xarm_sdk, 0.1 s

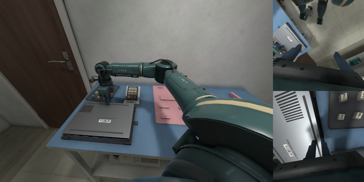R 542 -209 51, -8 7 -99, 71 -70 -10, 18. L 316 157 399, 0 0 -100, 0 100 0, 110. Base. Head -40 36. Camera 97 -56 448, 62 -52 -58, -64 -77 0
right.set_servo_cartesian([542.3, -209.1, 51.4, -174.0, 0.1, 45.5])
right.set_gripper_position(137)
left.set_servo_cartesian([316.1, 157.4, 398.9, -179.9, 0.0, -180.0])
left.set_gripper_position(850)
base.move(0.0, 0.0, 0.0)
head.move(-39.9, 35.5)

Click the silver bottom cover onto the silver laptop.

right.set_servo_cartesian([541.7, -209.9, 47.4, -173.5, -0.1, 45.5])
right.set_gripper_position(0)
left.set_servo_cartesian([316.0, 157.2, 399.2, -180.0, 0.0, -180.0])
